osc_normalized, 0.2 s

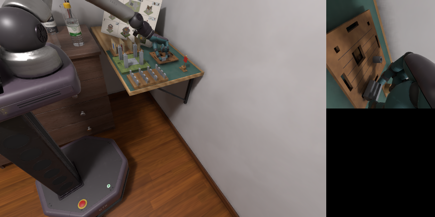R 641 55 834, -2 -58 -82, 100 -4 0, 16, tips 15 25 125, 15 68 125, 7 44 69, -10 40 62, -21 40 56. Base. Camera 68 -573 1293, 48 49 -73, 77 -63 9

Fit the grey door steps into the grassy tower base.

[-0.041, 0.012, 0.138, -0.002, 0.003, 0.056, 0.98, 0.000, 0.000, 0.000, 0.000, 0.000, 0.000, 0.000, 0.000, -0.011, 0.000, -0.001, -0.010, 0.004, 0.007, -0.006, 0.000, 0.000, 0.000]
